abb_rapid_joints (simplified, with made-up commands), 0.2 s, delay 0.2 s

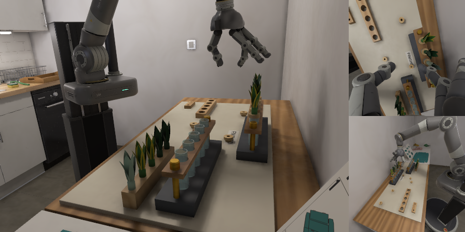R joints -26 24 2 85 -13 79 -9, 570 315 290, -2 18 -98, 98 18 2, 59, tips 0 -42 176, 30 125 157, 0 40 178, -30 124 157. Torso joints 811. Camera 1143 -422 380, -74 60 -30, 64 77 -5
MoveAbsJ [-25.5,24.0,2.2,85.1,-12.9,79.2,-8.6], v10, fine, tool0;
g_MoveTo 58.9;
Set_thumb [0.0,-42.1,175.8];
Set_index [30.3,124.6,157.1];
Set_middle [0.0,40.1,178.5];
Set_ring [-30.3,124.4,156.9];
Set_torso [811.0];

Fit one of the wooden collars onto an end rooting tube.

MoveAbsJ [-33.3,27.5,4.4,81.1,-12.7,77.3,1.8], v300, fine, tool0;
Set_thumb [0.0,-42.2,175.8];
Set_index [30.3,124.8,156.8];
Set_middle [0.0,40.3,178.4];
Set_ring [-30.3,124.8,156.6];
